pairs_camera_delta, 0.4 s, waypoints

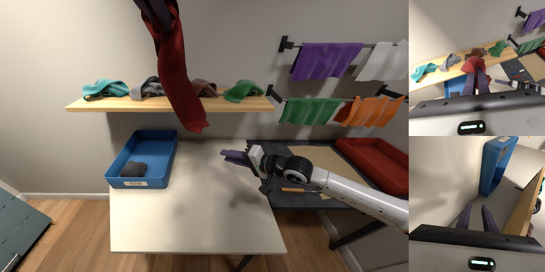R 90 83 574, -65 -4 76, -51 -71 -48, 30. L -79 -213 250, 17 5 98, 98 13 -17, 7. Base. Head 0 38. Camera 577, 0 -79 -61

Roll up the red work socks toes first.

R: position x=-33 y=+7 z=-8 rotation rx=+29.4 ry=-1.2 rz=-15.1 | L: position x=+1 y=+0 z=+0 rotation rx=+0.1 ry=-0.2 rz=-0.2 grip=-3 | base forward=+0 left=+0 turn_left=+0.0
